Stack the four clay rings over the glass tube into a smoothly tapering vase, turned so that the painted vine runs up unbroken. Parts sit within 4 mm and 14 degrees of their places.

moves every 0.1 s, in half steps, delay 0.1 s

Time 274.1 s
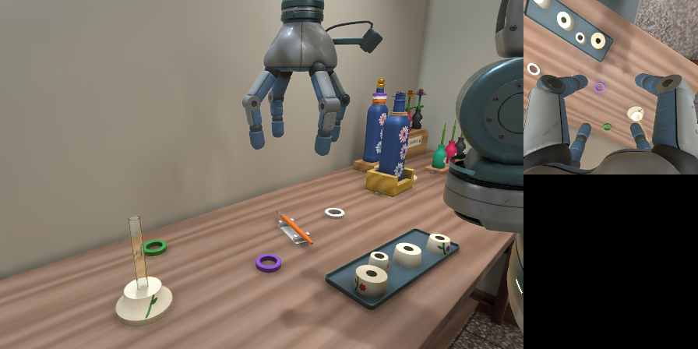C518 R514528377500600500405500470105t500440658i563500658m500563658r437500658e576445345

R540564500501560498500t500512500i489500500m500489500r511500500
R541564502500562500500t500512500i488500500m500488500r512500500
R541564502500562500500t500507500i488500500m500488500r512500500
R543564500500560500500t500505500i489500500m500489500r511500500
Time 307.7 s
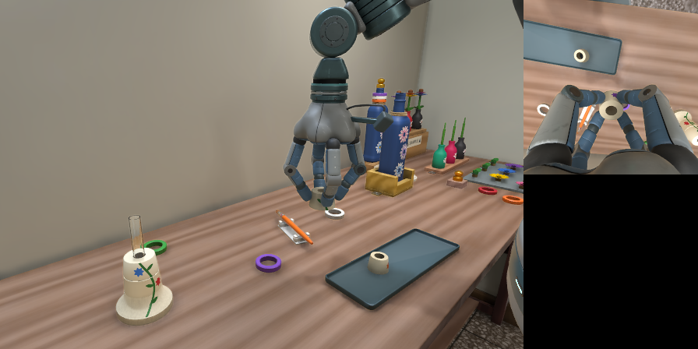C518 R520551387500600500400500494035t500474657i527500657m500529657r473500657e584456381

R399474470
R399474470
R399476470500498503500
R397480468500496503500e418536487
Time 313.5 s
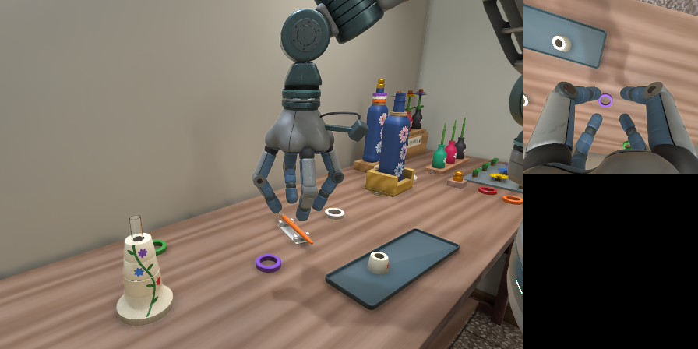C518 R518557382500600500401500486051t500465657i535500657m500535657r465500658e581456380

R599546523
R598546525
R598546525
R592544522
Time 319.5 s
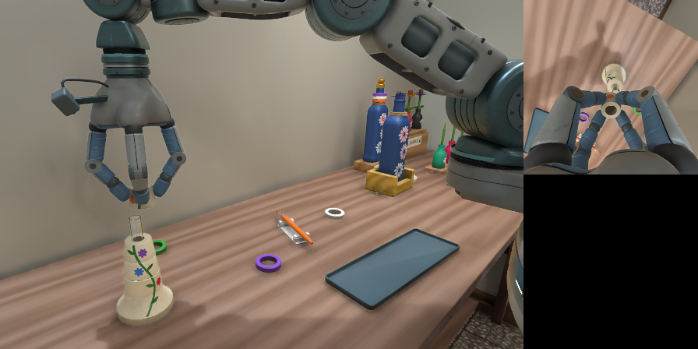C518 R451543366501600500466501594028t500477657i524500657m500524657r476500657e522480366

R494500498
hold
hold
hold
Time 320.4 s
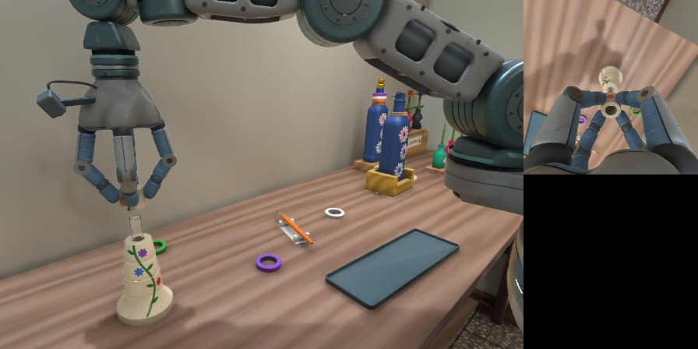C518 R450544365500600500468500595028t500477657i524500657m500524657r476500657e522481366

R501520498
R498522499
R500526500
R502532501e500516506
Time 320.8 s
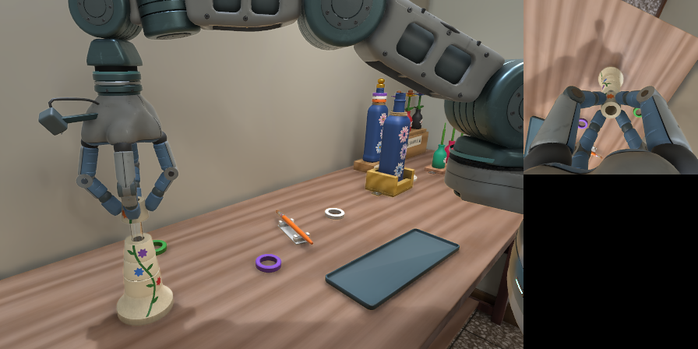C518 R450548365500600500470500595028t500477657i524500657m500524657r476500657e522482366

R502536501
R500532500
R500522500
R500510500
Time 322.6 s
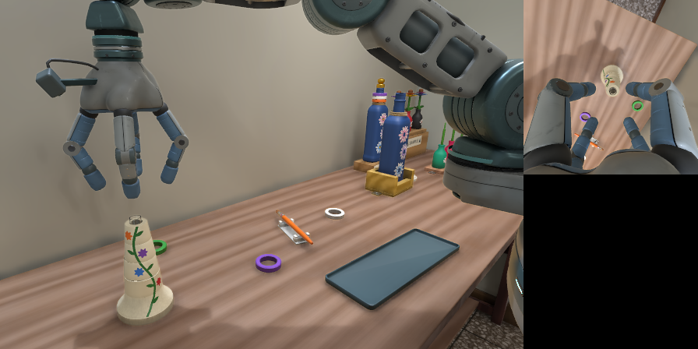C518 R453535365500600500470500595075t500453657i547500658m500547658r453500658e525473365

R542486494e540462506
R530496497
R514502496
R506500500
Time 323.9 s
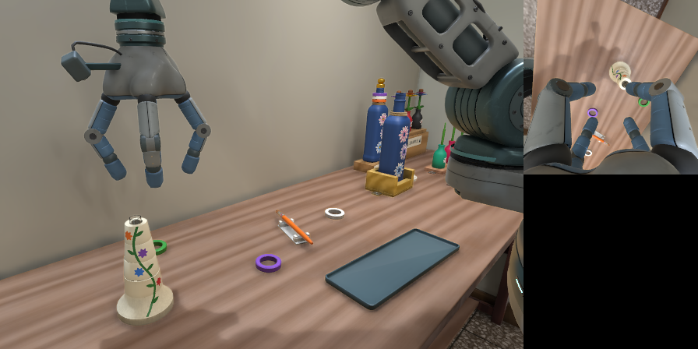C518 R460533364500600500470500595075t500453657i547500658m500547658r453500658e532468366

hold
hold
hold
hold
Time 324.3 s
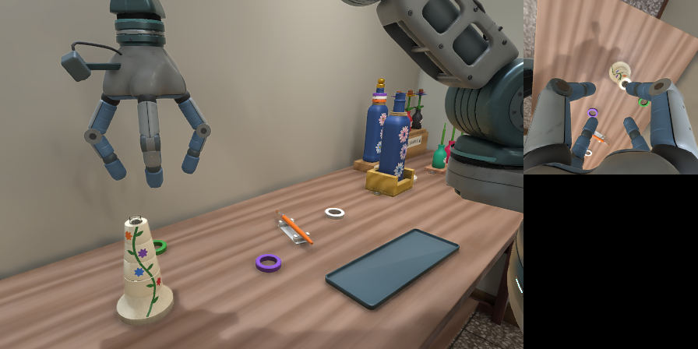C518 R460533364500600500470500595075t500453657i547500658m500547658r453500658e532468366

done
